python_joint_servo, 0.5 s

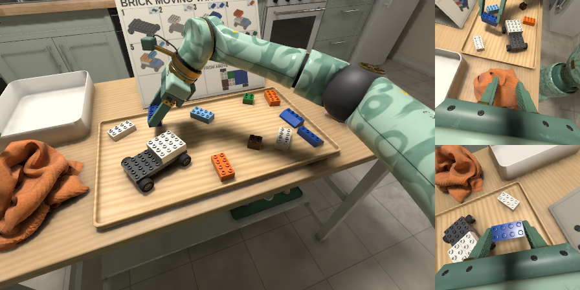R joints 101 24 -77 70 -98 78 -60, 672 -33 73, 12 62 -78, 98 -19 1, 63. L joints 104 56 -69 90 -93 104 -86, 567 232 150, 0 -62 -79, -100 1 -1, 37. Torso joints 167. Base. Head -21 45. Camera 225 -29 380, 66 -25 -71, -35 -94 0
right.servo_j([1.768, 0.415, -1.343, 1.215, -1.713, 1.358, -1.046])
right.gripper.move(0.063)
left.servo_j([1.819, 0.983, -1.201, 1.575, -1.629, 1.815, -1.502])
left.gripper.move(0.037)
torso.move(0.167)
base.move(0.000, 0.000, 0.000)
head.move(-0.362, 0.788)

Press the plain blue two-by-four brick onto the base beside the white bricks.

right.servo_j([1.818, 0.413, -1.357, 1.370, -1.587, 1.580, -1.400])
right.gripper.move(0.048)
head.move(-0.363, 0.790)
